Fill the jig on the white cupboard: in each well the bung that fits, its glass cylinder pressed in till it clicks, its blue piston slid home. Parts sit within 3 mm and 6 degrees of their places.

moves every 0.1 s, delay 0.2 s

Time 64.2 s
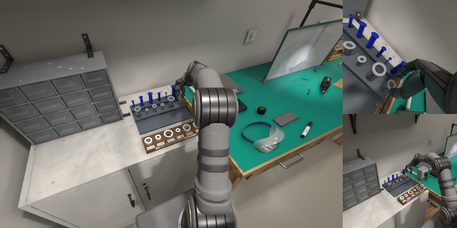C546 R512624410500600500460500592035t513515604i520563605m506563605e523555312 E476546

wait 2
R500507501
R500513501
R500519501
R501520500t500503500i500497500m500497500
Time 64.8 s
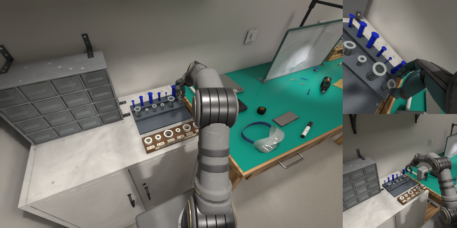C546 R512625410500600500460500592035t513515604i520563605m506563605e523555312 E476546

R501516500t500505500i500495500m500495500
R501511500t500505500i500495500m500495500
Rt500504500i500495500m500495500
Rt500504500i500495500m500495500
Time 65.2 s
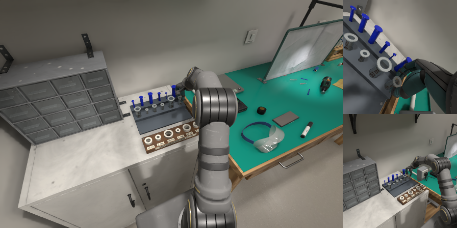C546 R512631410500600500460500592028t513519604i520559605m506559605e524556314 E476546

Rt500504500i500495500m500495500
Rt500504500i500495500m500495500
Rt500504500i500495500m500495500
R500499500t500501500i500495500m500495500
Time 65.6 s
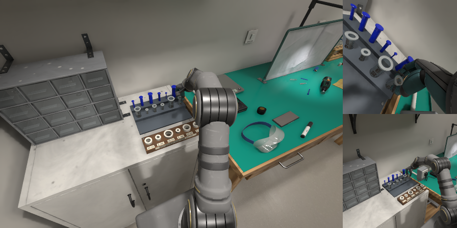C546 R512632410500600500460500592018t513523604i520553605m506553605e524557314 E476546

R500494500t500502499i500499499m500499499
R500486500501500500500t500506499i500498499m500499499
R500470500t501507498
R499455499i499497499m500498499
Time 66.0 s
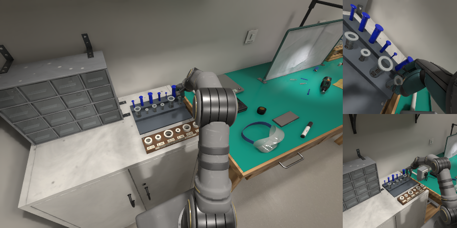C546 R512631410500600500460500592015t513523605i520551606m506551606e524556314 E476546

R495444492501501500500m500497499
R490443483501501500500i499496499
R481453467501500500500
R474465454501500500500
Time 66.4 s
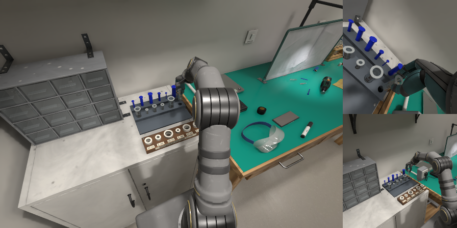C546 R511617409500600501460499592014t513525604i520551605m506551605e523554310 E476546

R467479444
R464488439501500500500
R463497438
R463502437501500500500
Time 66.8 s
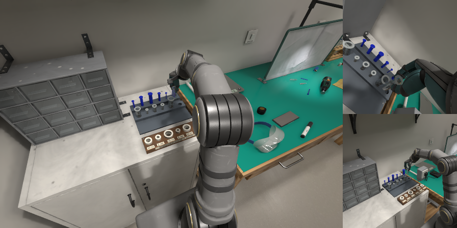C546 R502605394500600503461497592014t513525604i520551605m506551605e521546296 E476546

R464507438
R464511438501500500500
R465516439
R466521441e502503459
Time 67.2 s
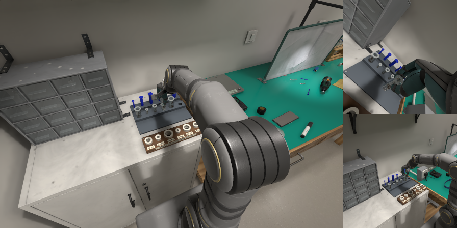C546 R490606374500600505461496592014t513525604i520551605m506551605e523542277 E476546

R469526447500499500500
R473530455501500500500
R481529469
R489524481
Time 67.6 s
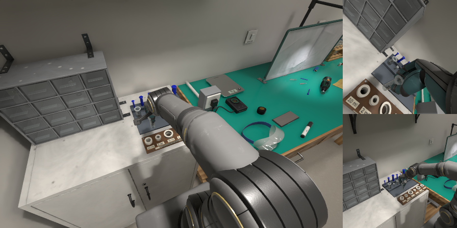C546 R479613355500600506461495592014t513525604i520551605m506551605e525543263 E476546

R495515492
hold
hold
hold
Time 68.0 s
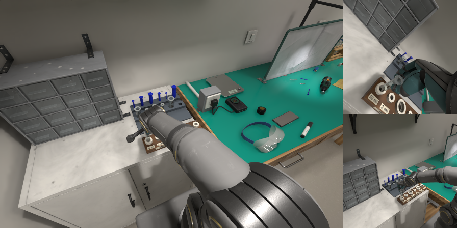C546 R475620348501600507461494592014t513525604i520551605m506551605e523543259 E476546

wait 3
R501500502
hold
hold
R500500502
hold
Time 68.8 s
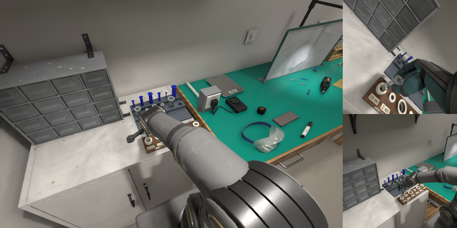C546 R475621348500600507461494592014t513525604i520551605m506551605e523543260 E476546

hold
hold
R501503501500500501500
R502506502500500502500
R502509502
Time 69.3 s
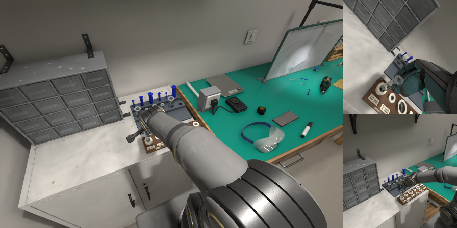C546 R475621348500600507461494592014t513525604i520551605m506551605e523543260 E476546

R501510502
R500509501
R500508501
hold
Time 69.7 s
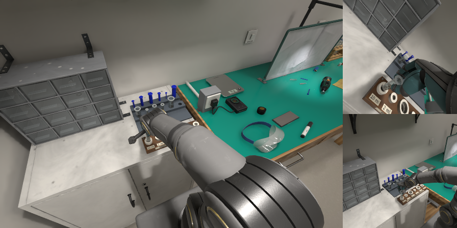C546 R475624349499600507461493592014t513525604i520551605m506551605e523543261 E476546

hold
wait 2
R500502501
R500504500
R500506500
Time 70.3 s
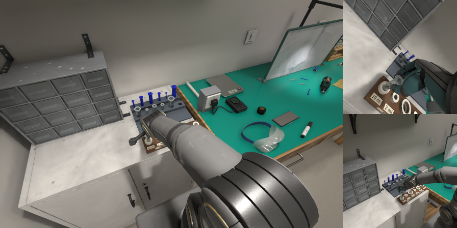C546 R475625349499600507461493592014t513525604i520551605m506551605e522543262 E476546

R501506501t501503500i500497499
R501505501t500501500i500499500m500499500
Rt500499500i500501500m500501500
Ri500502500m500502500
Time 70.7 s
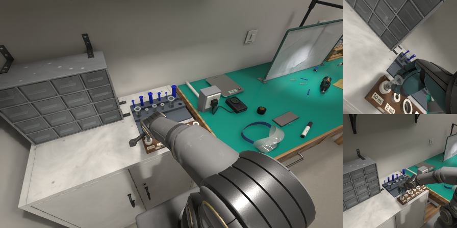C546 R475626348499600507461493592014t513525604i520551605m506551605e522543263 E476546

Rt500498500i500502500m500502500
Rt500498500i500503500m500503500
Rt500494500i500507500m500507500
Rt500491500i500511500m500511500
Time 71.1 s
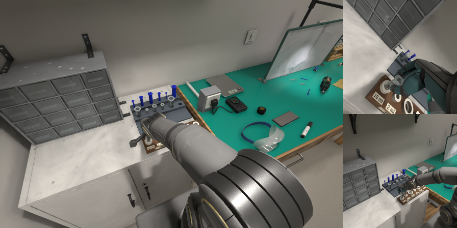C546 R475627349499600507461493592018t513523604i520553606m506553605e522543263 E476546

R500498500t500493500
R500492500
R500485500
R500482501
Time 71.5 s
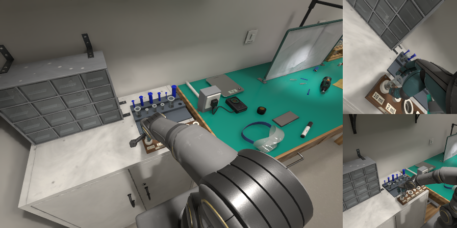C546 R475627348499600507461493592035t513515604i520563606m506563605e522543263 E476546

R501482501t500504500i500496500m499497500
R500487501496500500500t500510500i500490500m499491500
R500491501493500499500t500512500i500487500m500488500
R500494501493500499500t500511500i500488500m500488500
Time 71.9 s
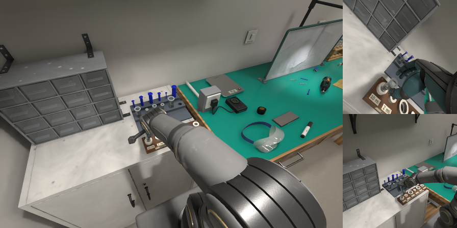C546 R475622348499600507461493592034t513516604i520562606m505562605e523543261 E476546

R501496501t500506500m500494499
Rm500496499
Rt500499500m500499500
Rt500503499i499498499m500497500
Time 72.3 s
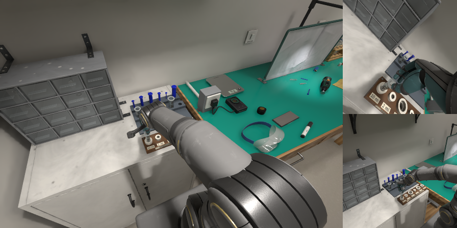C546 R475620348500600500461500592010t513527604i520549606m505550605e524543262 E476546

R500500501t500501500i500500499m500499500
R500502501t500502500i500499500
R500503501t500504499i500499500m500499499
R500504501
R500505501t500500501i500501500m500501500
R500508500m500501501
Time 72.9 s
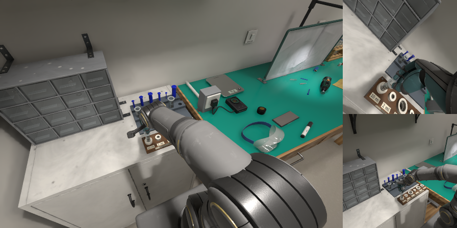C546 R475620348500600500461500592005t513530604i520547605m505548605e524543262 E476546

R501511500
R501514500i500501500
R501514500
R501514499
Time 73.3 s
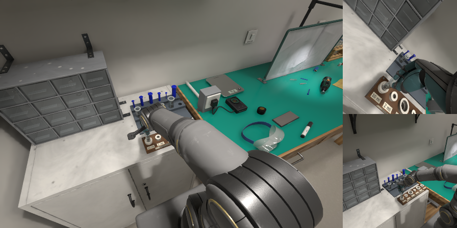C546 R475622348500600500461500592006t513530605i520548605m505549605e523543263 E476546

Rt500501499i500502501
R501507500m500502501
R501500501t500499499i500505501m500504501
R501493501i500506501m500505501
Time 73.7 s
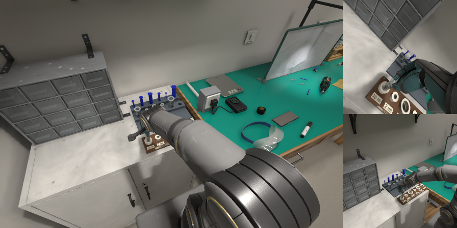C546 R475628351499600502461498592006t512529605i520547604m505547604e523547266 E476546

R501488501t501499500i501506502m501505502
R501487501i501503501
Ri500499500m500499500
hold
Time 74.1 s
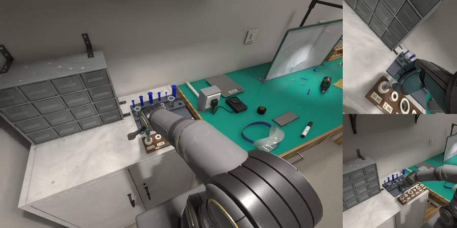C546 R475621348500600500461500592011t512528604i520552606m505551605e524543263 E476546

hold
hold
R503500511t500494500i500505500m500506500
R506500523t500491500i500508500m500509500
R510500542
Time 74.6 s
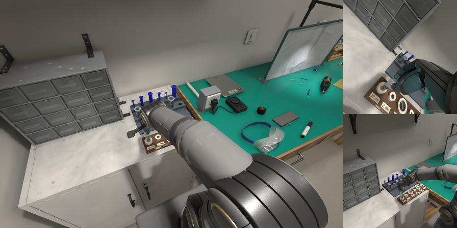C546 R475620348500600500461500592011t513528604i520551606m505551606e524543262 E476546

R514501557
R517501568
R519502573
R519504573
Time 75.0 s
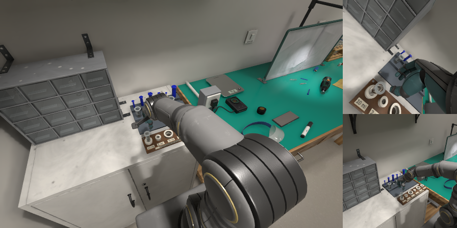C546 R478619359500600500461500592027t513520604i520559606m505559606e523542271 E476546

R519506573
R518510569
R516513562
R512516546
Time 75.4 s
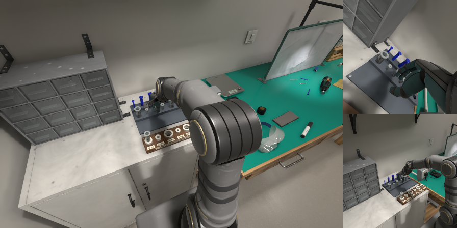C546 R484620382500600499461500592028t513519604i520559606m505560606e520544290 E476546

R508515529
R503511514501500500500
R501505506
hold
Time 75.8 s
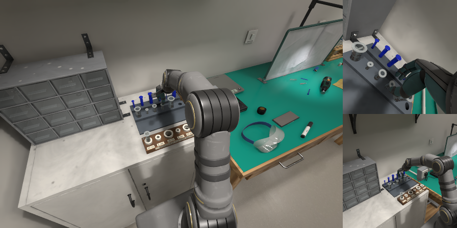C546 R488625399500600499461500592028t513519604i520559606m505560606e519550305 E476546

hold
R500500500
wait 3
R500500499
hold
hold
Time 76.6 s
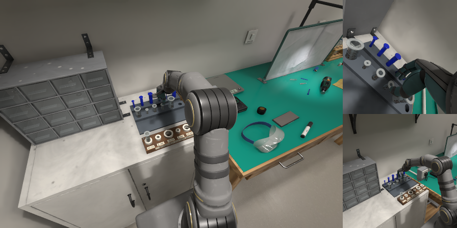C546 R488627401500600500461500592028t513519604i520559606m505560606e519551307 E476546

hold
R500506500
R500513500
R500519500
R501520500t500503500i500496500m500496500
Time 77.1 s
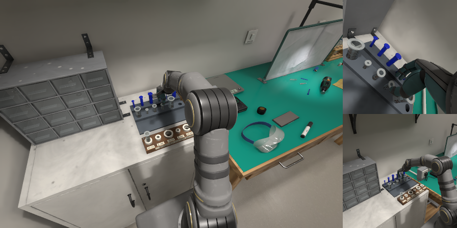C546 R488627400500600500461500592028t513519604i520559606m505560606e519551307 E476546

R501515500t500505500i500494500m500494500
R501510500i500494499
R500505500t500504500i500493499m500494499
Rt500504500i500494500m500494500
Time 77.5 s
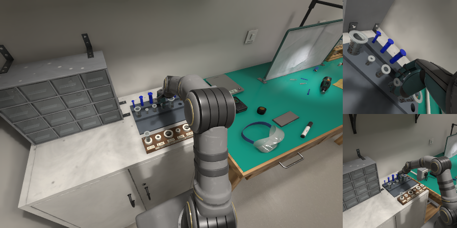C546 R488632400500600500461500592025t513520604i520557606m505558606e519553309 E476546

Rm500495500
Rt500504500i500495500m500495500
Rt500504500i500494500m500494500
R500499500t499504500i500494500m500494500
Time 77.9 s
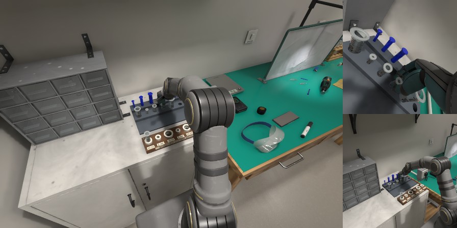C546 R488634400500600500461500592011t513526604i520549606m505550606e519553309 E476546

R500493500t500502499i499499499m500499499
R500486500501500500500t500506498i499498498m500498498
R501473500t501507498
R500464498
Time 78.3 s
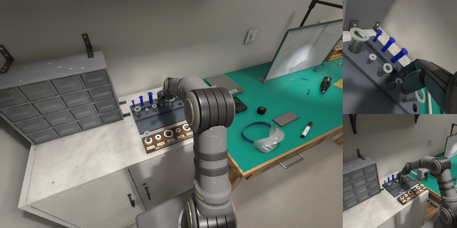C546 R488634400500600500461500592007t513526605i520545606m506546606e519553309 E476546

R500463489501500500500
R499469476502500500500
R498478460
R497485447
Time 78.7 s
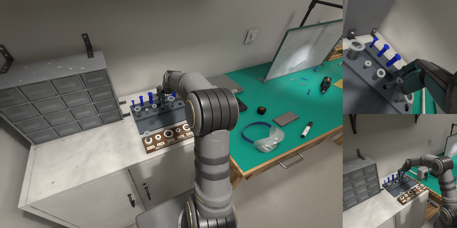C546 R488624399500600501461499592005t513528604i520546605m506547606e519550305 E476546

R496491438501500500500
R496496435
R496501434501500500500
R496505435
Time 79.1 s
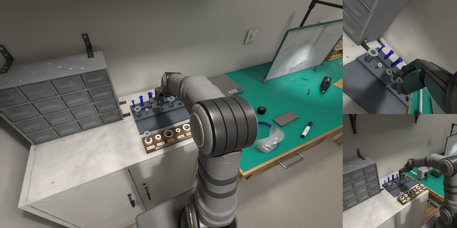C546 R488618387500600504461497592005t513528604i520546605m506547606e521544289 E476546

R497509440501500499500
R497512448
R498514463501499500500
R499513477501499500500
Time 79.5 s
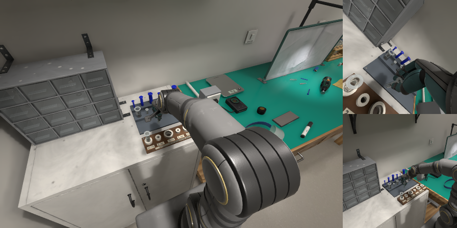C546 R486619363500600506461495592005t513528604i520546605m506547606e523542270 E476546

R500509489
R500505496
hold
hold
